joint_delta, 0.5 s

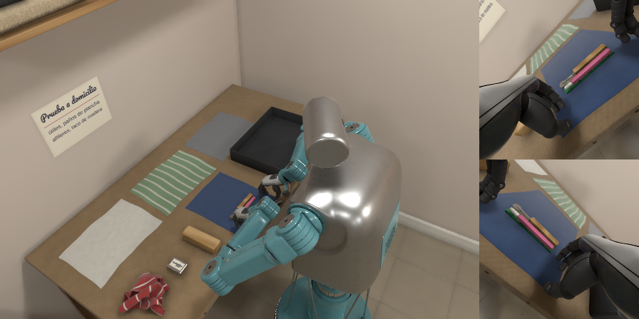R joints 66 34 -94 140 17 -105 98, 355 -96 837, 1 0 -100, 100 0 1, 42, tips 16 20 124, 21 86 125, 4 70 125. L joints 53 34 -82 140 11 -107 87, 357 95 837, 1 0 -100, -100 0 -1, 24, tips 16 -27 123, 21 -65 124, 5 -68 125. Torso joints 265. Base. Camera -154 803 2006, 43 -59 -68, -83 -55 -6

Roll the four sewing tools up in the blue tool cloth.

R500500500500500500500472t501521495i500478498m500493498 L500500500500500499500506t500503501i500496501m500498501 B500500500
